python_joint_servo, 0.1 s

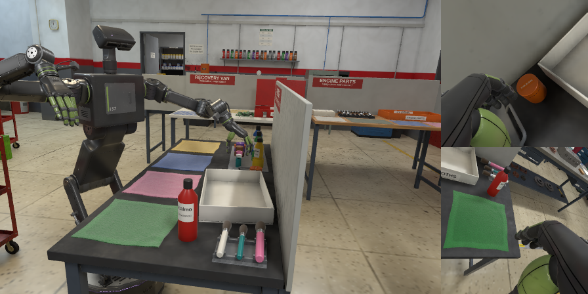R joints 66 95 -37 125 -91 81 -148, 370 -387 303, 0 0 -100, 100 0 0, 96, tips 15 -12 123, 21 106 124, 4 106 125, -13 107 122, -28 104 102. L joints 65 39 -61 86 36 -84 64, 616 257 115, 1 -1 -100, -91 -41 -1, 73, tips 15 -3 124, 21 -91 126, 4 -90 125, -12 -91 122, -27 -91 109. Torso joints 442. Base. Camera 1360 -832 481, -59 76 -25, 78 62 4
right.servo_j([1.157, 1.665, -0.652, 2.175, -1.582, 1.410, -2.589])
right.gripper.move(0.096)
right.move_thumb(0.015, -0.012, 0.123)
right.move_index(0.021, 0.106, 0.124)
right.move_middle(0.004, 0.106, 0.125)
right.move_ring(-0.013, 0.107, 0.122)
right.move_little(-0.028, 0.104, 0.102)
left.servo_j([1.139, 0.674, -1.063, 1.501, 0.636, -1.459, 1.111])
left.gripper.move(0.073)
left.move_thumb(0.015, -0.003, 0.124)
left.move_index(0.021, -0.091, 0.126)
left.move_middle(0.004, -0.090, 0.125)
left.move_ring(-0.012, -0.091, 0.122)
left.move_little(-0.027, -0.091, 0.109)
torso.move(0.442)
base.move(0.000, 0.000, 0.000)

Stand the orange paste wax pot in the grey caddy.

right.servo_j([1.158, 1.666, -0.652, 2.175, -1.581, 1.409, -2.589])
left.servo_j([1.185, 0.576, -1.062, 1.282, 0.625, -1.376, 1.024])
left.move_middle(0.004, -0.091, 0.125)
left.move_little(-0.028, -0.092, 0.108)
